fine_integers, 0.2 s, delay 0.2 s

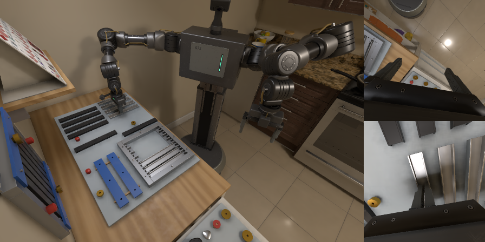R 426 -448 879, 0 0 -100, -42 -91 0, 4. L 517 345 1119, 0 0 -100, 0 100 0, 110. Base. Camera 1106 262 1621, -69 -28 -66, -41 91 4
42562,-44785,87915,30657,-6800,-42,439,51734,34500,111921,1,-31410,2,11000,0,0,0

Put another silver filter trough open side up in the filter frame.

42635,-44715,89807,30660,-6803,-10,900,51739,34488,111918,1,-31410,3,11000,19,0,5
